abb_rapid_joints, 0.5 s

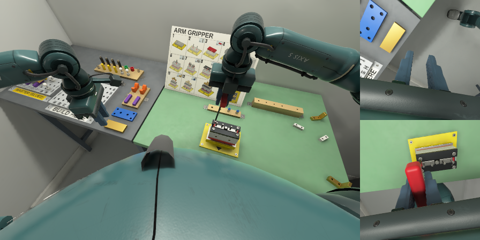R joints 75 47 -72 116 -96 101 87, 403 -181 212, 1 0 -100, -35 -94 0, 17. L joints 91 54 -97 118 -92 85 -26, 399 211 182, 0 0 -100, -100 -1 0, 24. Torso joints 493. Base. Head -6 55. Camera 101 -8 560, 57 -6 -82, -11 -99 0
T_ROB_R: MoveAbsJ [75.1,47.4,-71.9,116.4,-96.3,100.5,87.2], vmax, fine, tool0;
T_ROB_R: g_MoveTo 16.8;
T_ROB_L: MoveAbsJ [91.0,54.1,-96.6,117.6,-92.3,84.7,-26.1], vmax, fine, tool0;
T_ROB_L: g_MoveTo 24.1;
Set_torso [492.8];
Set_base [0.0,0.0,0.0];
Set_head [-6.2,54.9];

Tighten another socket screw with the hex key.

T_ROB_R: MoveAbsJ [76.0,48.0,-72.8,116.5,-95.6,99.4,19.0], vmax, fine, tool0;
T_ROB_R: g_MoveTo 0.0;
Set_base [0.1,-0.1,0.0];
Set_head [-6.2,54.8];
